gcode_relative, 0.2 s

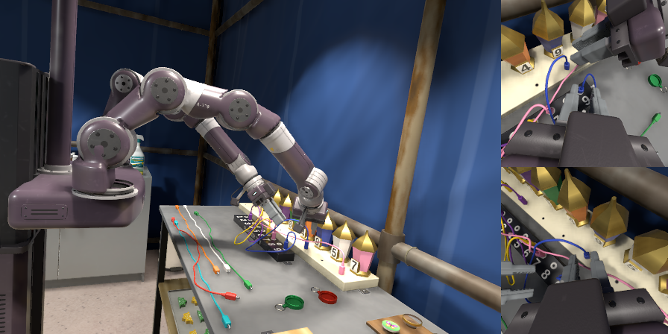R 641 -138 937, 42 52 -74, 77 -64 -1, 22. L 563 -89 949, 51 -52 -68, -69 -72 3, 22. Base. Camera 81 -902 1223, 40 91 -12, 91 -39 12

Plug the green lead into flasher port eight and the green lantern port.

T1 G91 G1 X-13.0 Y-8.6 Z32.9 A-4.8 B1.8 C1.6 S22.5
T2 G91 G1 X-14.1 Y28.7 Z32.2 A1.4 B2.5 C-4.6 S22.4
